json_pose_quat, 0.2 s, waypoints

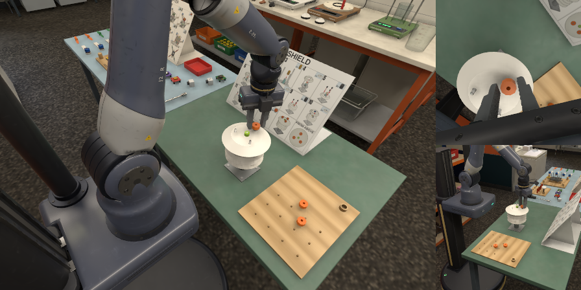R 446 3 181, 0 0 -100, 89 -46 0, 31. Base. Camera 11 -330 644, 45 52 -72, 77 -64 2
{"arm": {"position": [0.446, 0.003, 0.181], "rotation": [0.000, -0.855, -0.519, 0.002], "gripper": 0.031}, "base": [0.000, 0.000, 0.000]}

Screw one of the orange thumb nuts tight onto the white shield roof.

{"arm": {"position": [0.446, 0.002, 0.181], "rotation": [0.004, -0.704, -0.711, 0.000]}}
